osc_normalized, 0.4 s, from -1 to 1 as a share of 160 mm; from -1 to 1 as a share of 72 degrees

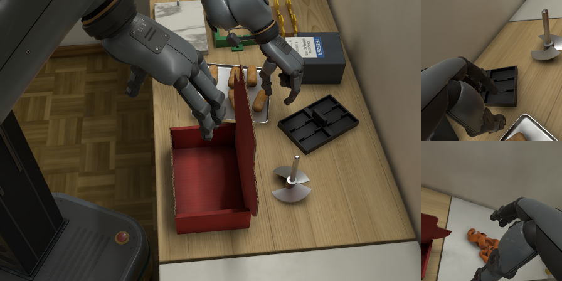R 494 -102 1276, 0 0 -100, 100 0 0, 96, tips 17 -13 122, 29 106 123, 6 107 125, -18 107 121. L 558 311 901, 0 -15 -99, -99 11 -2, 20, tips 17 -21 123, 26 -71 125, 6 -44 75, -13 -40 66. Base. Camera 703 -508 1774, -22 57 -79, 93 35 -1

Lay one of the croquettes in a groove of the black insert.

[0.000, 0.000, 0.000, 0.000, 0.000, 0.000, -1.00, 0.000, 0.000, 0.000, 0.000, 0.000, 0.000, 0.000, 0.000, 0.000, 0.000, 0.000, 0.000, -0.639, -0.066, -0.070, -0.099, 0.026, 0.213, 0.50, 0.000, 0.000, 0.000, 0.000, 0.000, 0.000, 0.000, 0.000, 0.000, 0.000, 0.000, 0.000, 0.000, 0.000, 0.000]
